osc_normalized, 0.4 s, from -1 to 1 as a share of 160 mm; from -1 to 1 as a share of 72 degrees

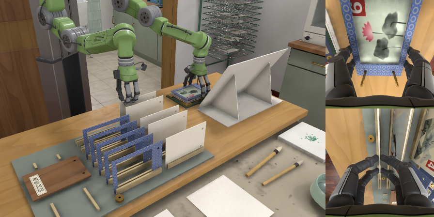R 475 -315 132, 3 -2 -100, 87 -49 4, 0, tips 18 -8 147, 18 8 147, -18 7 147, -18 -8 147. L 643 93 36, -2 -1 -100, -86 50 1, 119, tips 18 68 148, 18 -67 147, -18 -67 147, -18 68 147. Base. Camera 979 -1184 651, -33 81 -49, 92 39 2

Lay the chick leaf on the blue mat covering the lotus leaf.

[0.000, 0.000, 0.000, 0.000, 0.000, 0.000, 1.00, 0.000, 0.087, -0.040, 0.000, -0.114, -0.065, 0.000, -0.111, -0.067, 0.000, 0.110, -0.066, 0.002, 0.001, -0.021, 0.000, 0.000, 0.000, -0.93, 0.000, 0.126, -0.023, 0.000, -0.188, -0.026, 0.000, -0.183, -0.027, 0.000, 0.183, -0.019, 0.000, 0.000, 0.000]
